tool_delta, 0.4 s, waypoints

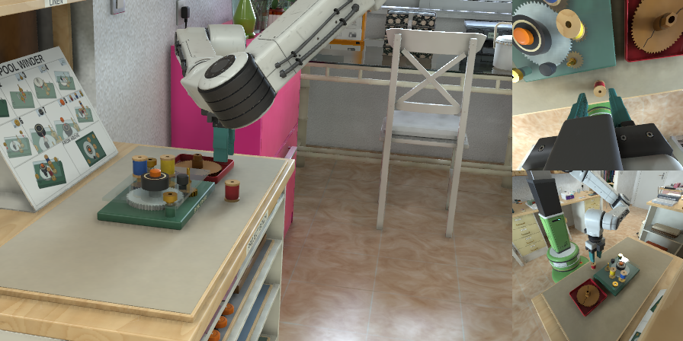R -51 438 1426, 0 100 0, 21 0 98, 41. Base. Camera 554, 1 32 95, 100 -3 0

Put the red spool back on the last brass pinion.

R481502539500500500500 B500500500
